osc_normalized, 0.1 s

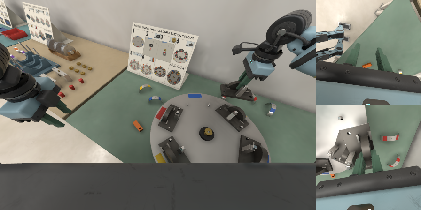R 519 -355 995, 0 0 -100, 96 -26 0, 16. L 354 313 1009, 1 1 -100, 100 4 1, 40. Base. Head 0 54. Camera 182 0 1312, 59 0 -81, 0 -100 0

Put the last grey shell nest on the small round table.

[-0.005, 0.151, 0.001, 0.005, -0.002, 0.070, 1.00, 0.000, 0.000, 0.000, 0.000, 0.000, 0.000, 0.27, 0.000, 0.000, 0.000, 0.000, 0.000]
